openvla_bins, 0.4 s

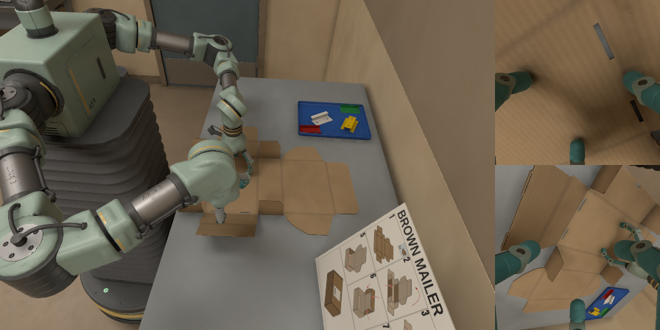R -58 72 762, 1 29 96, 2 -96 28, 82, tips 0 -50 147, 42 24 147, -42 25 147. L -45 -1 1096, 0 71 71, 4 -71 70, 100, tips 0 58 147, 50 -30 147, -50 -29 147. Base. Camera 802, 0 -70 -72

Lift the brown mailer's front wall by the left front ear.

128 98 162 108 86 79 179 128 128 128 128 128 128 127 128 128 119 90 99 128 131 132 180 128 127 128 129 128 128 130 131 128 128 128 128
